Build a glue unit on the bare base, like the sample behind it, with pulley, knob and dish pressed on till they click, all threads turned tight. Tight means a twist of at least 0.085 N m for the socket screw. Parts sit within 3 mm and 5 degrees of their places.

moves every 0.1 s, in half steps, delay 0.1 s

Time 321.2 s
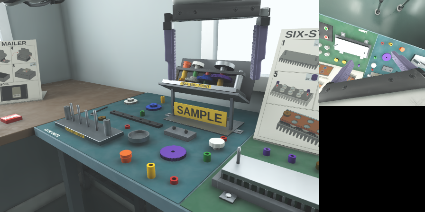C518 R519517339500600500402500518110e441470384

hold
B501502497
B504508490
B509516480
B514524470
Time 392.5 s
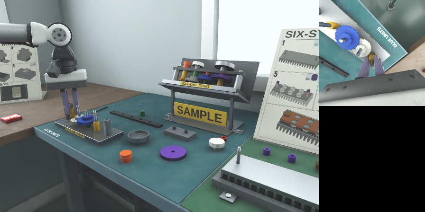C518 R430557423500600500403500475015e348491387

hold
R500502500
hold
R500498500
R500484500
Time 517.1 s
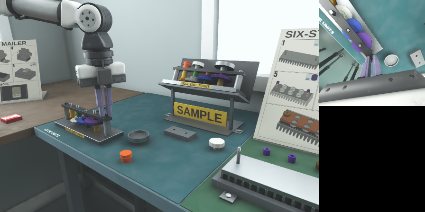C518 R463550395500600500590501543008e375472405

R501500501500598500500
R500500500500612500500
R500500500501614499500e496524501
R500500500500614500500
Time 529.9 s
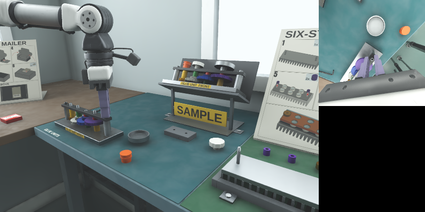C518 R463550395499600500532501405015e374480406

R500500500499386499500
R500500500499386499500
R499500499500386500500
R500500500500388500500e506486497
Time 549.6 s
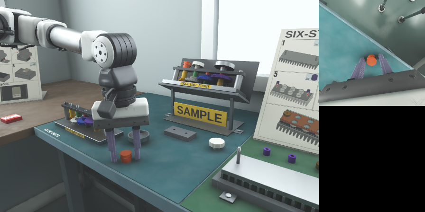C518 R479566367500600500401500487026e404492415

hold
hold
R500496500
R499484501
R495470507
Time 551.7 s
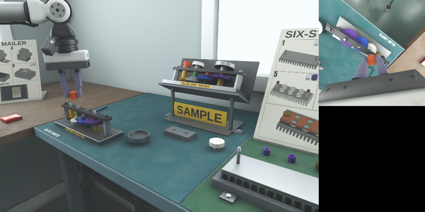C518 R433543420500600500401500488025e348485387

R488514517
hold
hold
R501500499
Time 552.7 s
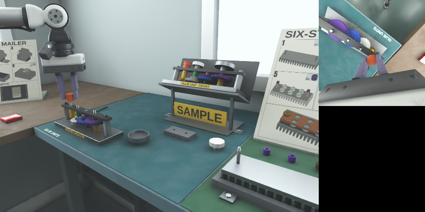C518 R430546423500600500401500488025e347486386

R499512499
R500510500
R500510500
R500510500
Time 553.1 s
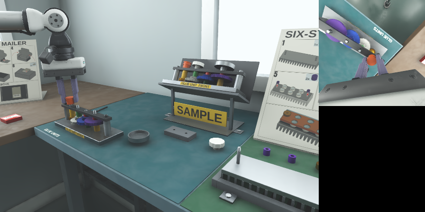C518 R430548423500600500401500488025e347487386

R500510500
hold
hold
R500510500
R500516500
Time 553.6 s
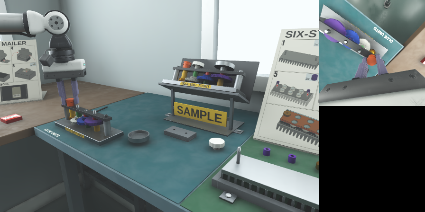C518 R430549423500600500401500488025e347487386

R500524500
R500528500
R500530500
hold
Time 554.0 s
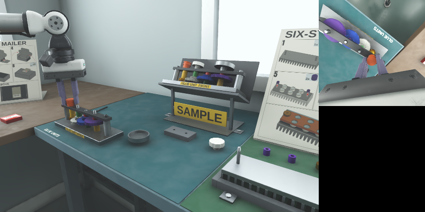C518 R430550423500600501401500488025e347488386

hold
R500520500
R500512500
R500504500
R500498500
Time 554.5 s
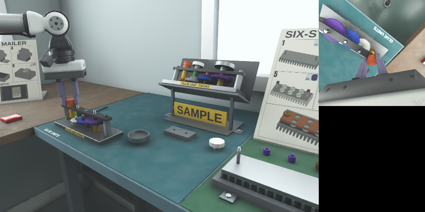C518 R430550423500600501401500488025e347488386

hold
hold
R500498500500500500510
R500498500500500500508
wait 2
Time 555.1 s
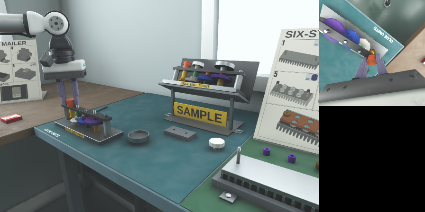C518 R430550423500600501401500488025e347487386

hold
hold
R500498500
R500484500
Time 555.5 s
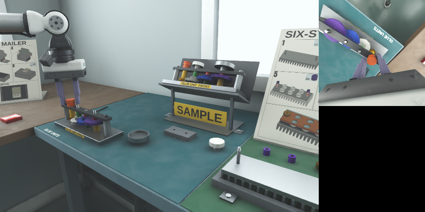C518 R430549423500600501401500488033e347487386

R504468499
R525456488500504500500
R549458476499506501500
R576476465499508501500
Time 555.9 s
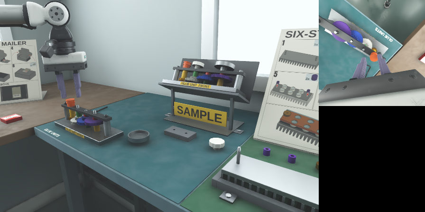C518 R435542421500600500401500490033e350483389

R594500460500510500518
R602514455500512500500e573508561
R602514455499512499500
R602514452499512499500
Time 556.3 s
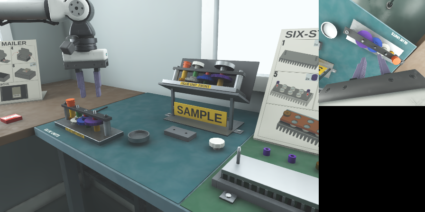C518 R454543412500600500400500497041e365483401

R601514453500510500500
R601514453500512500500
R602514455501512499500
R602514455500512497500
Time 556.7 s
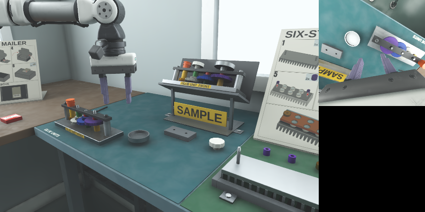C518 R475545403500600500400500506051e385483411

R601514453499510499500
R601514453500510500500
R601514453500512500500
R601514453500512500500
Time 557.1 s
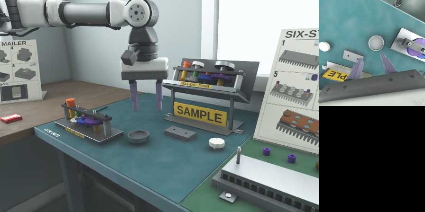C518 R496548393500600500401500513051e408484415

R601514453499512499500
R602514455501510499500
R601514456501510499500
R598516456500512500500
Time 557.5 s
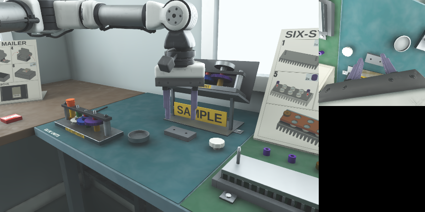C518 R516551384500600500402500521051e431486414

R591516457499514499500
R568518467
R542516480
R519512494
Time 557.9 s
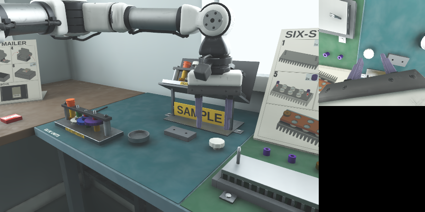C518 R531554377500600500404500527051e446489410

R506506497
R500504500
hold
hold
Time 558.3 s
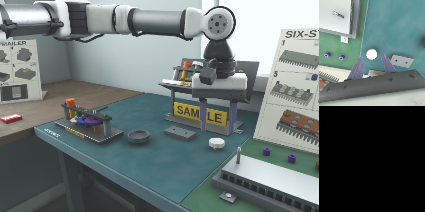C518 R532555377501600500404501527051e447489410

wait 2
R500510500
R500522500
R500536500
R500544500
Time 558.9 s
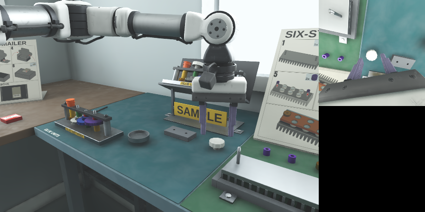C518 R532559377500600500404501527051e447491410

R500538500
R500526500
hold
hold
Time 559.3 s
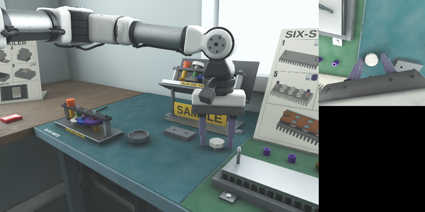C518 R532565377500600500404500527051e448494410

R500500500
hold
R500500500500500500460
R500500500500500500460
R500500500500502500460
hold
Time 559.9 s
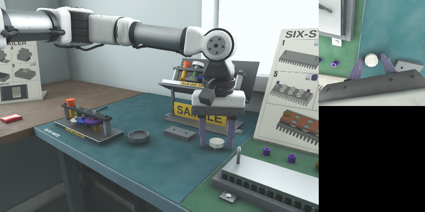C518 R532565377501600500404501527038e448494410

R500500500500500500462
hold
R500496500e499506501
R500482500
R497466503
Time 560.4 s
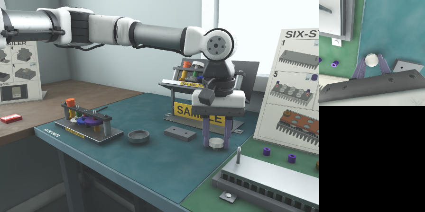C518 R532564377501600500404501527034e447494410

R480446511501498501500
R457438518500494500500
R428452531500490500500
R406472540500488500500
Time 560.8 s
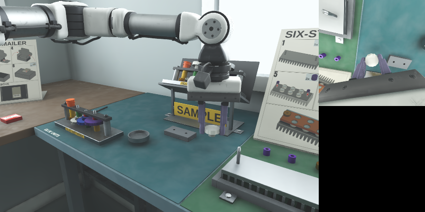C518 R526554380501600500403501525034e439488412

R396484544499488501500
R395486545499488501500
R395488545500488500500
R395488545500488500500
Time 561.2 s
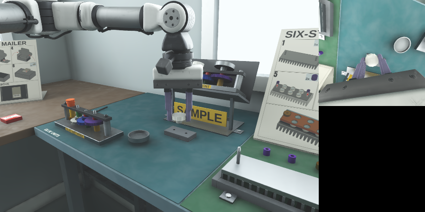C518 R505551389501600500401501516034e415485416

R395486545500488503500
R395486545500486503500
R396488544500486500500e383500477
R395488545500488500500
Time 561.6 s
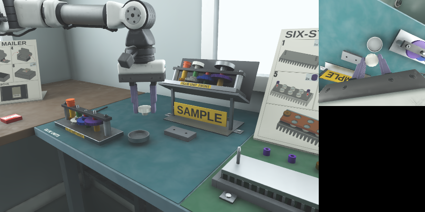C518 R484548398500600500400500507034e391484412

R395488545500488500500
R395486545501488501500
R394488544500488503500
R394488544500486503500
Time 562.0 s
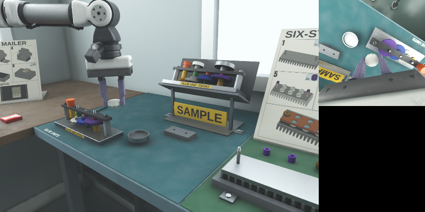C518 R462545407501600501400501498034e369483403

R396488544500486500500
R405490542500486500500
R427498532500490500500
R453506519
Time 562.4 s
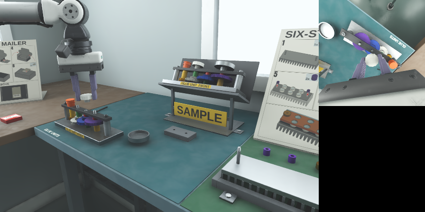C518 R442543415500600500401500489034e353483391

R478510509
hold
R500504500
hold
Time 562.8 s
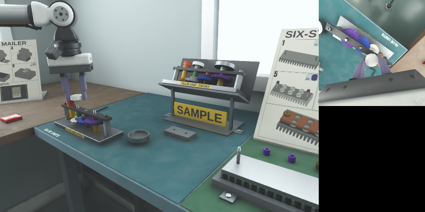C518 R438545417500600500401500488034e351484390

R500500500
hold
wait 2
R500504500
R501508499
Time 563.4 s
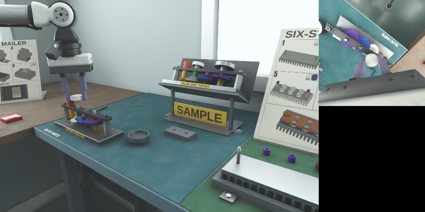C518 R438545417500600500401500488034e351484390

R501512499
R501512499
R500512500
R500510500
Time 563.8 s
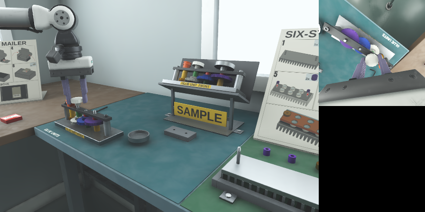C518 R438547417500600500401500488034e351485390

R500510500
R500510500
hold
hold
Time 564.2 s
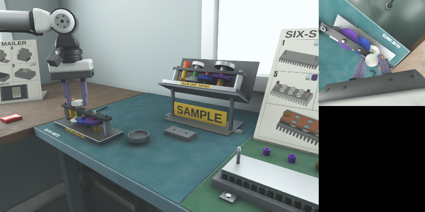C518 R438549417500600500401500488034e351485390

hold
R500510500
R500516500
R500522500
R500526500
R500526500
